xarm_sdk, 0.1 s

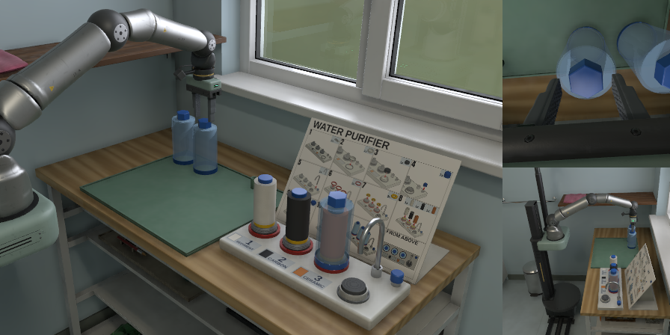R 729 102 196, 0 0 -100, 0 100 0, 55. Base. Camera -342 -1111 765, 66 62 -42, 69 -72 2
arm.set_servo_cartesian([729.4, 101.7, 195.9, -180.0, 0.1, 179.7])
arm.set_gripper_position(426)
base.move(0.0, 0.0, 0.0)

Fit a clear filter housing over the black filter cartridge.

arm.set_servo_cartesian([729.2, 101.7, 180.0, -180.0, 0.1, 179.8])
base.move(0.0, -0.1, 0.0)
